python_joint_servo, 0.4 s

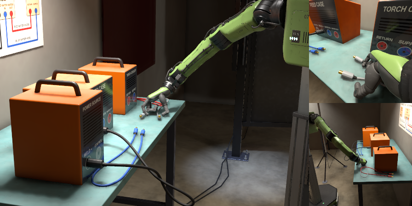R joints -43 64 46 41 112, 213 -649 5, 31 40 -86, 78 -62 -1, 36, tips 15 11 112, 15 82 113, 6 43 74, -10 40 66. Torso joints 806. Base. Camera 1367 856 588, -59 -77 -27, -80 60 1
arm.servo_j([-0.743, 1.123, 0.801, 0.711, 1.959])
arm.gripper.move(0.036)
arm.move_thumb(0.015, 0.011, 0.112)
arm.move_index(0.015, 0.082, 0.113)
arm.move_middle(0.006, 0.043, 0.074)
arm.move_ring(-0.010, 0.040, 0.066)
torso.move(0.806)
base.move(0.000, 0.000, 0.000)

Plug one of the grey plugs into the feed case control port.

arm.servo_j([-0.787, 1.159, 0.792, 0.799, 2.005])
arm.gripper.move(0.018)
arm.move_thumb(0.017, 0.024, 0.106)
arm.move_index(0.016, 0.071, 0.107)
arm.move_ring(-0.010, 0.040, 0.065)
